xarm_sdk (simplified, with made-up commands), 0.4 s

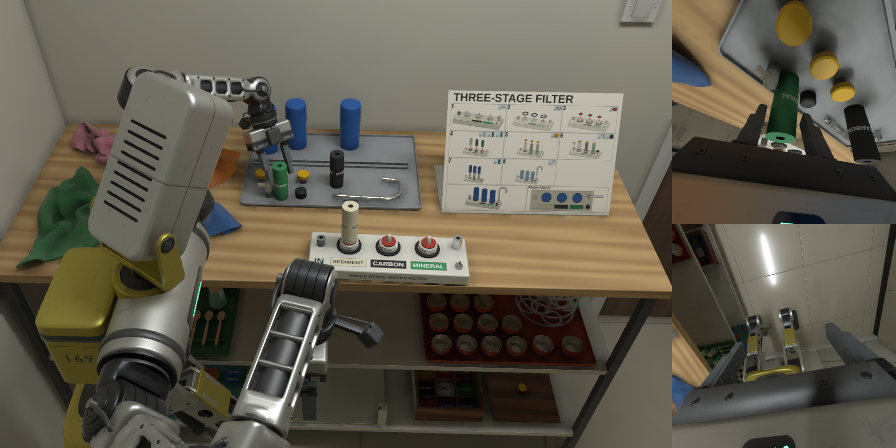R 309 -143 1112, 0 0 -100, 0 -100 0, 110. L 197 561 930, 28 -42 -86, 83 55 0, 47. Base. Camera 343 -675 1938, 0 72 -69, 100 1 1
right.set_servo_cartesian([309.1, -143.4, 1112.4, -179.9, 0.1, 0.0])
right.set_gripper_position(850)
left.set_servo_cartesian([196.9, 561.1, 930.2, -180.0, 30.2, 123.6])
left.set_gripper_position(367)
base.move(0.0, 0.0, 0.0)

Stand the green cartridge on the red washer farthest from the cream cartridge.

right.set_servo_cartesian([309.1, -143.5, 1112.4, -179.9, 0.0, 0.0])
left.set_servo_cartesian([202.0, 553.2, 913.9, -180.0, 30.1, 123.7])
base.move(0.2, 0.0, 0.0)
